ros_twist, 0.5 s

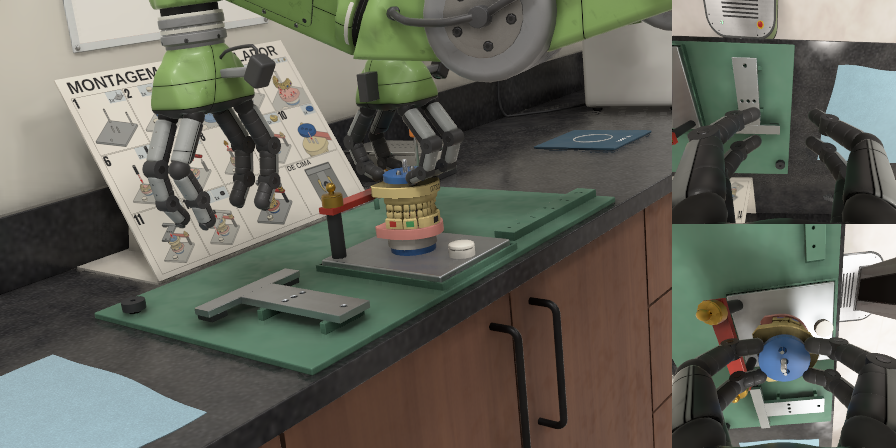R 462 30 105, 0 -1 -100, -100 7 0, 39, tips 19 -27 130, 18 28 130, -18 28 130, -18 -27 130. L 464 301 149, 0 0 -100, -3 100 0, 53, tips 18 35 146, 18 -35 147, -18 -35 147, -18 35 147. Base. Camera -194 808 327, 69 -68 -25, -72 -68 -13

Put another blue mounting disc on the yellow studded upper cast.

right_twist: {linear: {x: 0.001, y: -0.001, z: -0.008}, angular: {x: 0.00, y: 0.00, z: 0.00}}
right_gripper: {position: 0.038}
right_thumb: {thumb_x: 0.000, thumb_y: -0.007, thumb_z: 0.001}
right_index: {index_x: 0.000, index_y: 0.008, index_z: 0.002}
right_middle: {middle_x: 0.000, middle_y: 0.008, middle_z: 0.002}
right_ring: {ring_x: 0.000, ring_y: -0.008, ring_z: 0.004}
left_twist: {linear: {x: 0.000, y: 0.000, z: 0.000}, angular: {x: 0.00, y: 0.00, z: 0.00}}
left_gripper: {position: 0.053}
left_thumb: {thumb_x: 0.000, thumb_y: 0.000, thumb_z: 0.000}
left_index: {index_x: 0.000, index_y: 0.000, index_z: 0.000}
left_middle: {middle_x: 0.000, middle_y: 0.000, middle_z: 0.000}
left_ring: {ring_x: 0.000, ring_y: 0.000, ring_z: 0.000}
cmd_vel: {linear: {x: 0.000, y: 0.000}, angular: {z: 0.000}}
